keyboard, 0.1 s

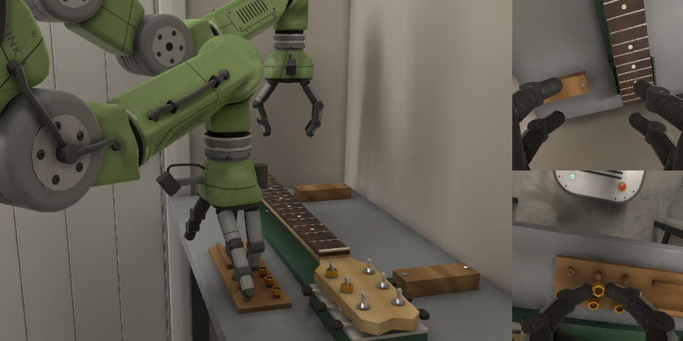R -36 318 746, 0 100 0, -42 0 91, 126, tips 18 -104 128, 18 103 128, -18 13 145, -18 -12 144. L 62 207 1162, 0 100 0, -100 0 3, 66, tips 19 41 146, 18 -41 146, -18 -41 146, -18 41 146. Base. Camera 1222, 0 24 97, 100 0 0

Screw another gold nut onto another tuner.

R> d8 r11 s8 q9
